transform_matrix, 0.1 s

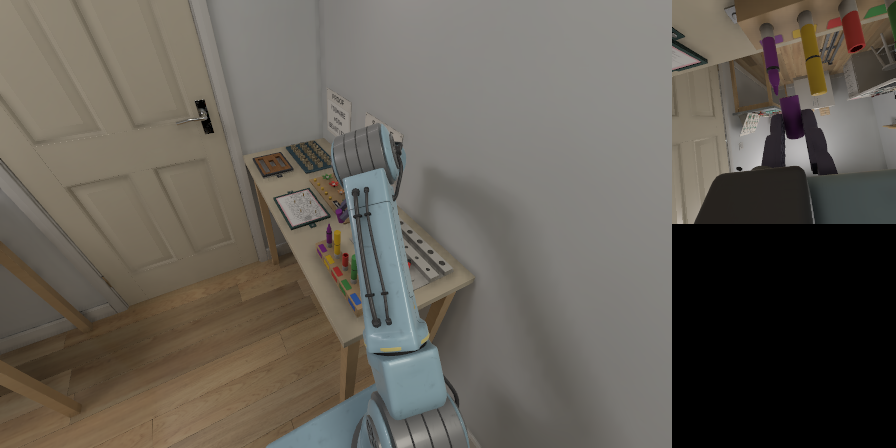R 576 -151 149, 2 74 -67, -100 3 0, 18. Camera 15 147 664, 67 -34 -66, -45 -89 0
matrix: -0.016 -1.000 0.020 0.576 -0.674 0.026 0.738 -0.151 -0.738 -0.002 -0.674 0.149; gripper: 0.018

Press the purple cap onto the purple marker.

matrix: -0.066 -0.992 0.105 0.567 -0.537 0.125 0.834 -0.122 -0.841 -0.001 -0.541 0.156; gripper: 0.009
